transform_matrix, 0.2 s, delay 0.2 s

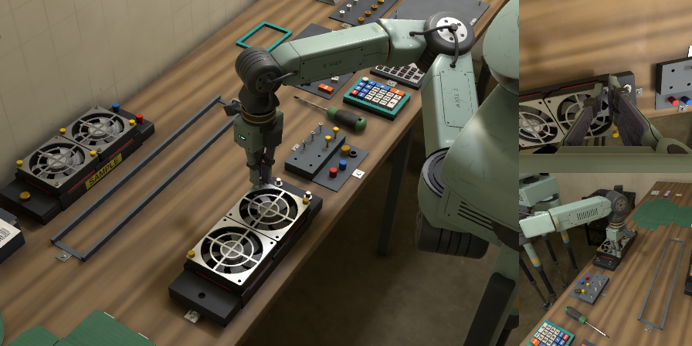R 619 5 80, 0 0 -100, -15 -99 0, 7. Base. Camera 20 813 1025, 43 -59 -68, -80 -60 1
matrix: 0.989 -0.148 -0.003 0.619 -0.148 -0.989 0.004 0.005 -0.004 -0.003 -1.000 0.080; gripper: 0.007
base: 0.000 0.000 0.000

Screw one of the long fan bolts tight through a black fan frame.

matrix: 0.423 -0.906 0.004 0.616 -0.906 -0.423 -0.004 0.000 0.005 -0.002 -1.000 0.080; gripper: 0.000
